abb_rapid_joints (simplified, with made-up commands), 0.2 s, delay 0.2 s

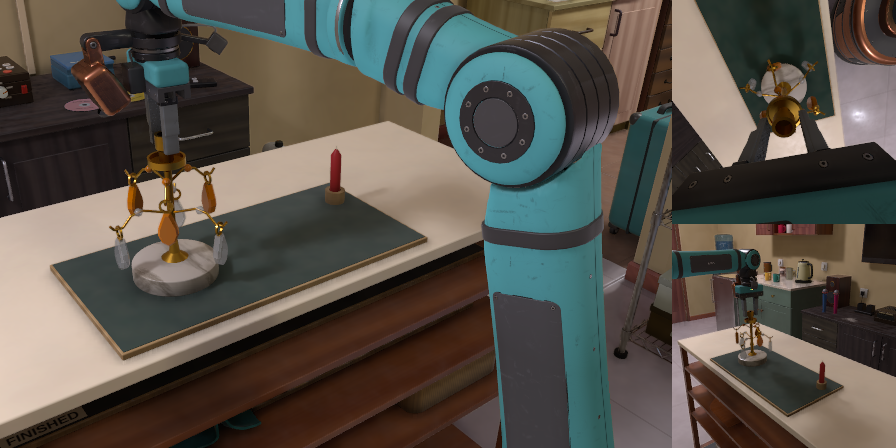R joints 2 8 82 0 90 -75, 741 -21 236, 0 -1 -100, -96 28 0, 41. Camera -57 567 615, 56 -69 -47, -77 -64 3
MoveAbsJ [1.6,8.1,82.3,-0.4,89.6,-75.2], v10, fine, tool0;
g_MoveTo 40.7;

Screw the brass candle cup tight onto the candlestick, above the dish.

MoveAbsJ [1.7,8.1,82.3,-0.2,89.8,-136.9], v10, fine, tool0;
